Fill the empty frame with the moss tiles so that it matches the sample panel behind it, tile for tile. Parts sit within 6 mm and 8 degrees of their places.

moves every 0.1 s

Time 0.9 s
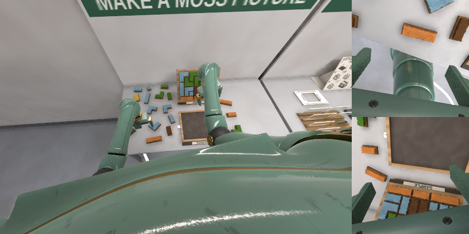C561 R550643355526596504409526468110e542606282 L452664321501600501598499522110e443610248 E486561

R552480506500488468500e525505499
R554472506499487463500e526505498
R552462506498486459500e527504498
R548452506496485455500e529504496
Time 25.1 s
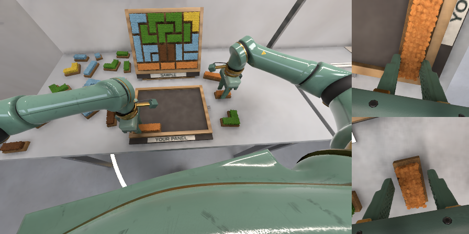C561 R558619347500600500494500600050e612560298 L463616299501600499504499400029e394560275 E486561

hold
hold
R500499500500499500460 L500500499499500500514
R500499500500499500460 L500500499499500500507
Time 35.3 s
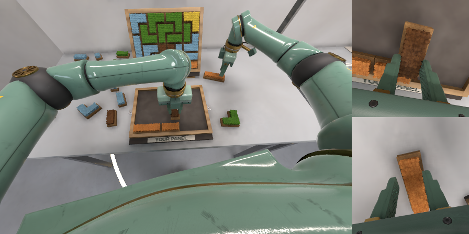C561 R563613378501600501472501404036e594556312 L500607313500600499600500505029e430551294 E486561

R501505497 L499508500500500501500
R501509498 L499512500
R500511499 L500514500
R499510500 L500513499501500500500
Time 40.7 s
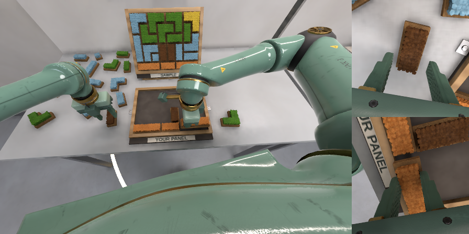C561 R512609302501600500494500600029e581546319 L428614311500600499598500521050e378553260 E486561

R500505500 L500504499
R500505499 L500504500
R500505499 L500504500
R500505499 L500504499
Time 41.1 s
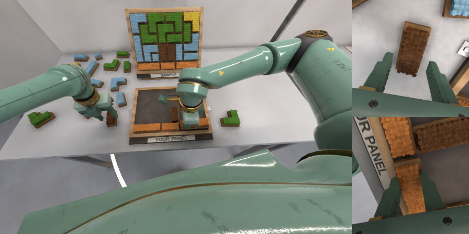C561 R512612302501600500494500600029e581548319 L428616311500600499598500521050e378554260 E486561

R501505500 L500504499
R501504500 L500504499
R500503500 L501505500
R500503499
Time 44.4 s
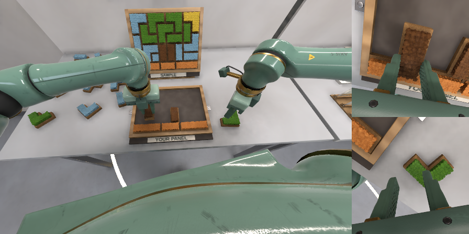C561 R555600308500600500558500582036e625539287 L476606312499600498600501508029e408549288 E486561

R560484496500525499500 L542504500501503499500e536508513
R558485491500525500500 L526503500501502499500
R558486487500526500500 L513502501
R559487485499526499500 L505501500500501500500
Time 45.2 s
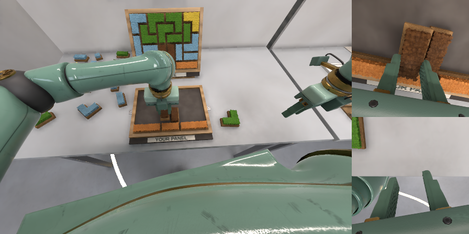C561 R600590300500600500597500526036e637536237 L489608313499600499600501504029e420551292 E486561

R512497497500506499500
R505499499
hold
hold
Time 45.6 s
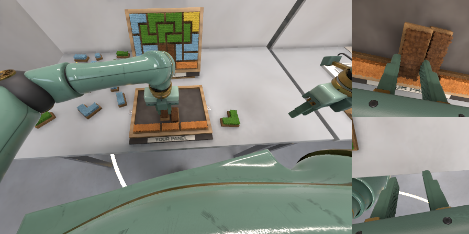C561 R604589299501600500598499521036e637536234 L489608313499600499600501504029e420551292 E486561

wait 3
R499499500
hold
hold
R500500500
L500503500
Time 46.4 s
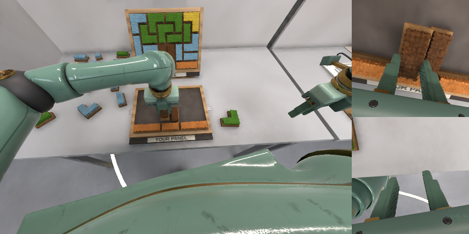C561 R604589299501600500598499521036e637536234 L489608313499600499600501504029e420551292 E486561

L500508500
L500512500
L500514500
L500514499
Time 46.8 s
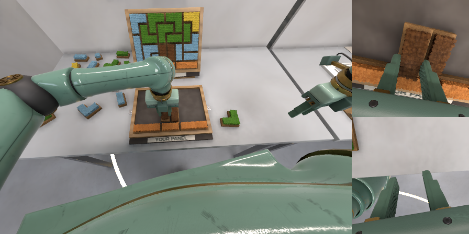C561 R604589299501600500598499521036e637536234 L489612313499600499600501504029e420554291 E486561

L500512499
L500508499
L500505498
L500503498
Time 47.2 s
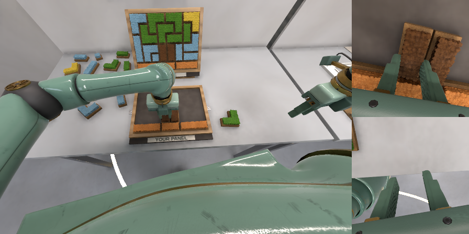C561 R604589299501600500598499521036e637536234 L489616312500600499600500504029e421557291 E486561

L500502499
L500501499
hold
hold
L500500499500500500515
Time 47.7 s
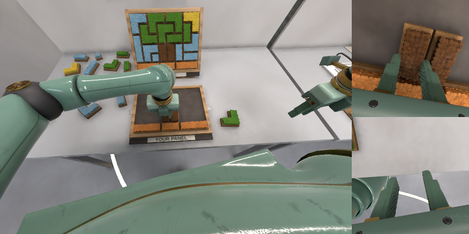C561 R604589299501600500598499521036e637536234 L489617312499600500600501504029e421557290 E486561

hold
L500496499
L500488500500500500488
L499482501
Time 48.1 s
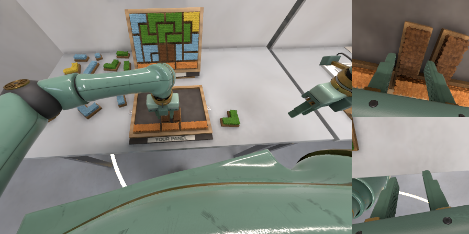C561 R604589299501600500598499521036e637536234 L489615312499600500600501504032e420556291 E486561

L498482500
L493487503500504499500
L485494507500510499500e488503496
L474498513499516500500e482508492
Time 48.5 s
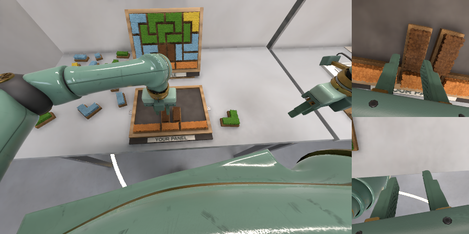C561 R604589299501600500598499521036e636536234 L487610313500600500600500500032e417553291 E486561

L463500518499523500500
L455500521500528500500
L452500523501530500500
L450500524500531500500
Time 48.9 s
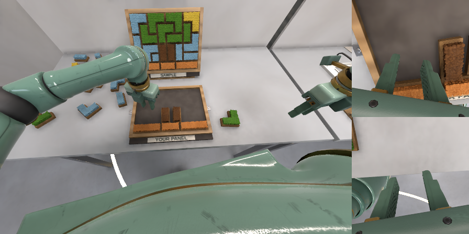C561 R604589299501600500598499521036e637536234 L469609323500600500592499460032e407556285 E486561

L451500524500531500500
L450501524500531501500
L450502524501531501500e488510489
L453505523501530500500
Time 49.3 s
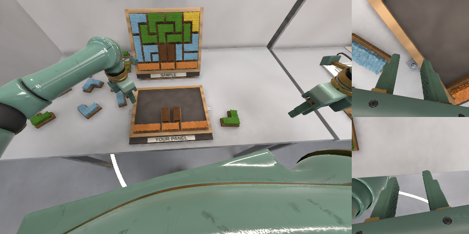C561 R604589299501600500598499521036e637536234 L448610333500600499565499424032e399559280 E486561

L457507521500527500500
L467507516500520501500
L479506510501514501500
L489503505501508500500
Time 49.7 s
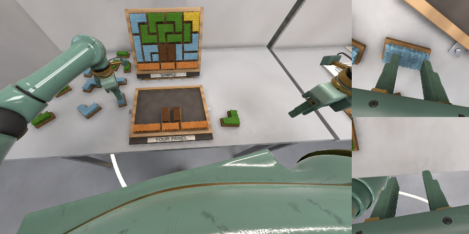C561 R604589299501600500598499521036e637536234 L434613340500600499539499408032e398562278 E486561

L496501502
hold
L501500500
hold
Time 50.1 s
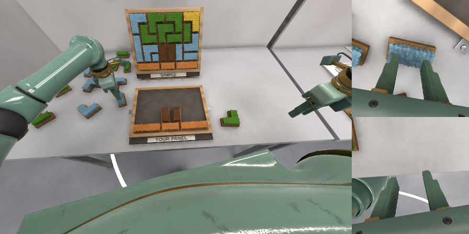C561 R604589299501600500598499521036e637536234 L433613341500600499536499407032e398563278 E486561

L500500500501500500540
L501500500501500500540
L500501499500500500540
L500503499500500500518
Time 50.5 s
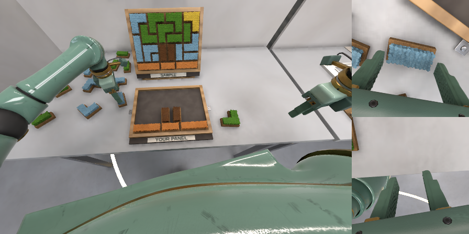C561 R604589299501600500598499521036e637536234 L433613341500600500536500407083e398563277 E486561

L500506500
L500509500
L500510499
L500508500
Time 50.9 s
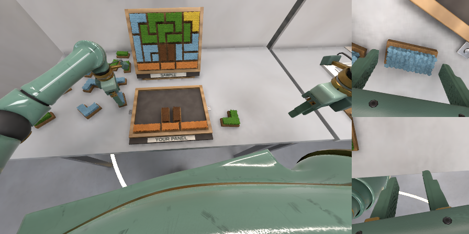C561 R604589299501600500598499521036e637536234 L433616341500600500536500407089e399565277 E486561

L500505500
hold
L500501499
hold
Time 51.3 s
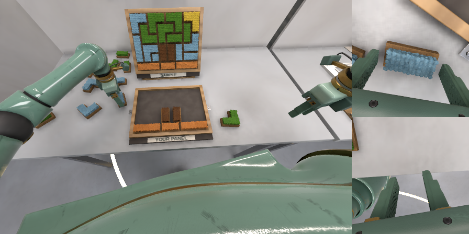C561 R604589299501600500598499521036e637536234 L433618341501600500536500407089e399566277 E486561

hold
L500499500500500500460
L500499500500500500460
L500499500500500500460
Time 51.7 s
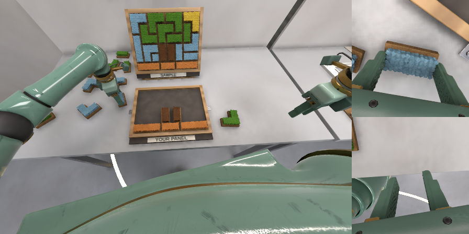C561 R604589299501600500598499521036e637536234 L433619341501600500536500407069e399566277 E486561

L500499500500500500490
L500495500500500500490
L500488499500500500490
L501480499
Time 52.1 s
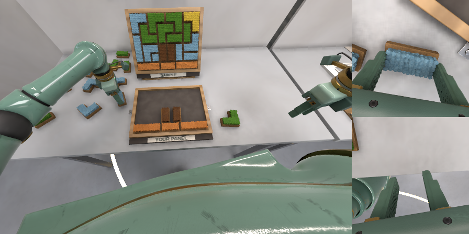C561 R604589299501600500598499521036e637535234 L433616341501600500536500407069e398564277 E486561

L502473499
L507473498500501500500
L517479495500502500500
L530488491500504500500
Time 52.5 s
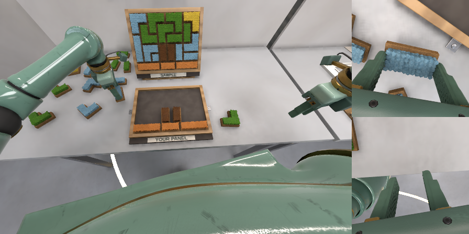C561 R604589299501600500598499521036e637536234 L437606340500600500535500406069e398559279 E486561

L543494487499505500500
L551499484499506500500
L556500483500507500500
L557500483500507500500e527504514
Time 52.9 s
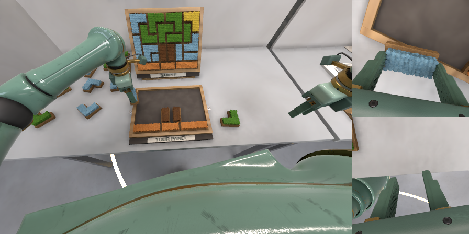C561 R604589299501600500598499521036e637535234 L457605334500600500527500404069e405558283 E486561

L558499483500507499500e531504514
L557500484500507499500e533502514
L556499483500507500500e536500513
L557500483500507500500
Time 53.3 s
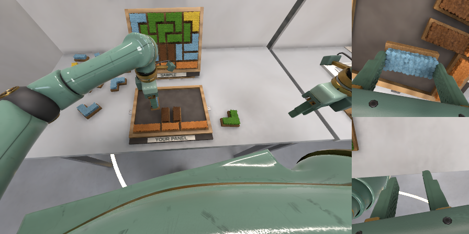C561 R604589299501600500598499521036e637535234 L481605326500600500517500401069e419559289 E486561

L557501483500507499500
L554503484500506499500
L547504486500506499500
L537504489500505500500
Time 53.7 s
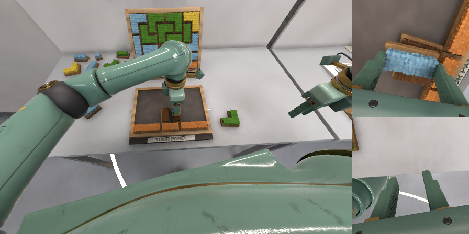C561 R604589299501600500598499521036e637536234 L503606319500600499507499400069e436559293 E486561

L525503492500503500500
L513501495
L505500498
hold
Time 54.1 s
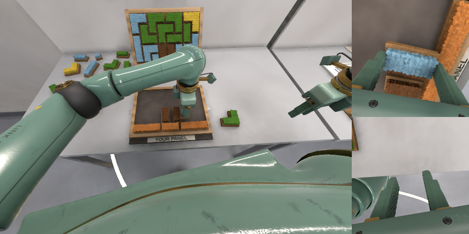C561 R604589299501600500598499521036e637536234 L510607317500600499505500400069e442559293 E486561

hold
hold
L499504499
L499508499
L499512500
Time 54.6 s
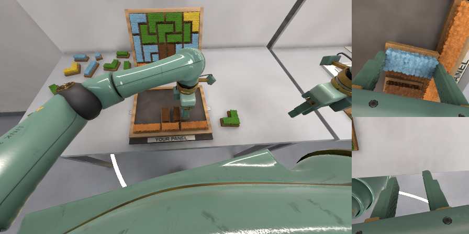C561 R604589299501600500598499521036e637536234 L510609317500600499505499400069e442561292 E486561

L499513500e500514495
L498516500e500515495
L497518500499500500500
L496514499
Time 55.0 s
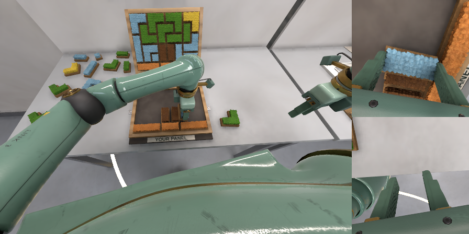C561 R604589299501600500598499521036e637536234 L510613317500600500504500400070e443564291 E486561

L494511498
L494510499
L495508499
hold
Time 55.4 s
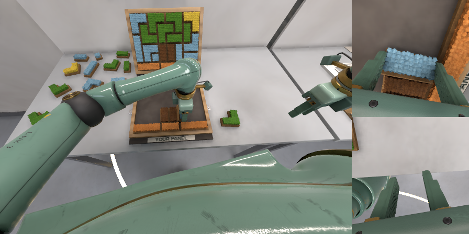C561 R604589299501600500598499521036e637536234 L509615317501600500504500400069e441566290 E486561

hold
hold
L500500500500500500500
L501497500500500498500
L503495501500500494500
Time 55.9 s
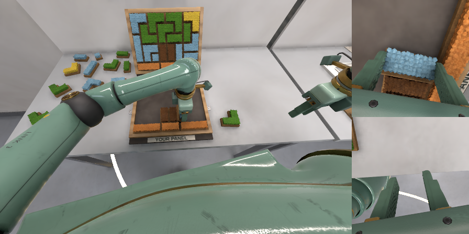C561 R604589299501600500598499521036e637536234 L509615317501600500504500400069e441566290 E486561

L504494500500500490500
L503496500501500486500
L503497500501500482500
L501498500501500480500
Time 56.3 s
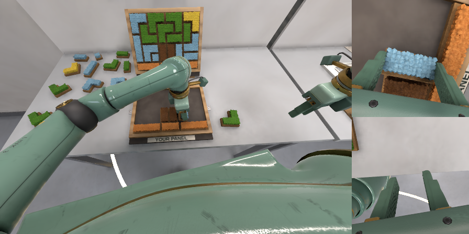C561 R604589299501600500598499521036e637536234 L511613317518598500504500400069e434572287 E486561

L500499499502500480500
L500499499502500481500
L499498499501500481500
L498498500501500482500
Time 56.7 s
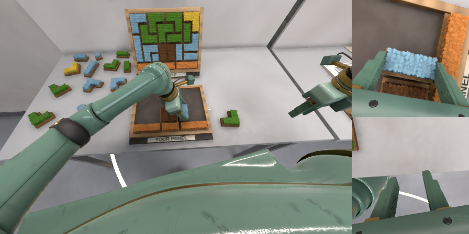C561 R604589299501600500598499521036e637536234 L511612317545589502504500400069e425582279 E486561

L498499500501500484500
L499499499500500490500e495514485
hold
hold
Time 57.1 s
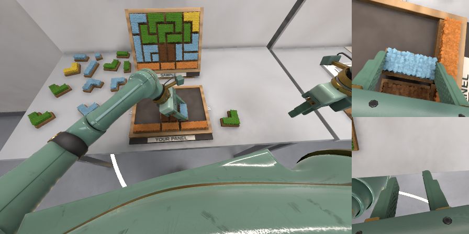C561 R604589299501600500598499521036e637536234 L511612317561579502504499400069e422588273 E486561

hold
hold
L499501500501499498500
L498503500501499496500
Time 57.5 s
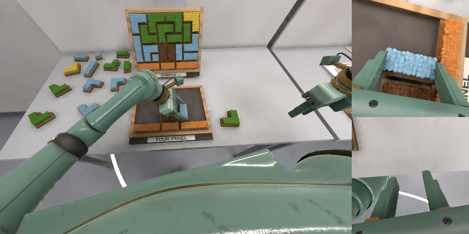C561 R604589299501600500598499521036e637536234 L510613317562578503505500400069e421589273 E486561

L497505500
L498505500
L500505500
L501506499
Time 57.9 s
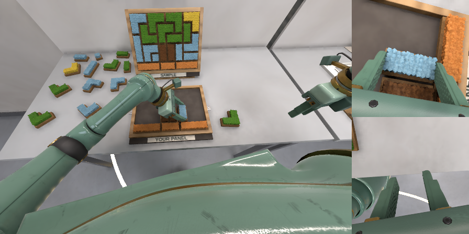C561 R604589299501600500598499521036e637536234 L510615317564577503505500400069e421591271 E486561

L501505499
L500504499
L500503499
L499502499
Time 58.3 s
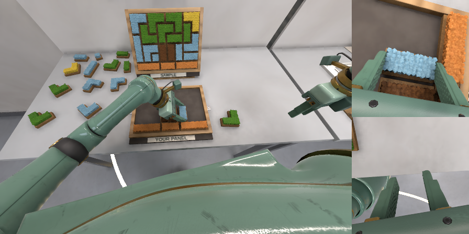C561 R604589299501600500598499521036e637536234 L510616317564577503505500400069e421592270 E486561

hold
hold
L500500500500500500500
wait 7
L500500500500500500514
L500500500500500500503
